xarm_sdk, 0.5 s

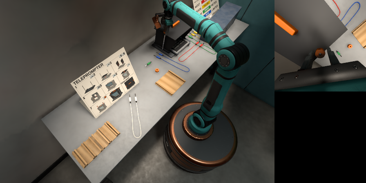R 615 -302 209, 0 0 -100, -71 71 0, 44. Base. Camera 216 742 1058, 29 -46 -84, -85 -53 0
arm.set_servo_cartesian([615.0, -302.2, 209.4, 180.0, 0.0, -135.0])
arm.set_gripper_position(340)
base.move(0.0, 0.0, 0.0)

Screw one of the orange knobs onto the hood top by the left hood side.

arm.set_servo_cartesian([615.0, -302.4, 209.6, 180.0, 0.0, -68.1])
base.move(0.1, 0.1, 0.0)
